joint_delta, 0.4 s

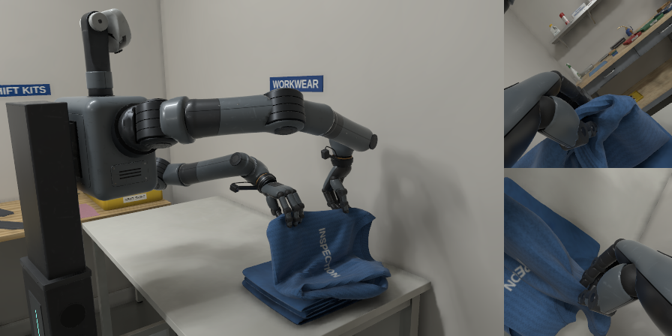R joints 80 67 -97 62 -65 68 104, 604 -364 1020, -6 -51 -86, 16 84 -52, 1, tips 16 37 124, 24 55 124, 6 53 126, -13 48 121. L joints 46 1 -56 85 73 -44 -37, 411 -323 1017, -6 -50 -86, 14 85 -51, 6, tips 17 -39 121, 25 -62 125, 6 -62 125, -14 -59 121. Torso joints 756. Base. Camera -388 -1082 1405, 65 73 -20, 75 -67 -3

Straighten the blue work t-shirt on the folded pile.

R492488498490497491500499t505530487i499487494m500487494r500499500 L488501502489524506461494t504478490i499517494m500509496r500503499 B500500500
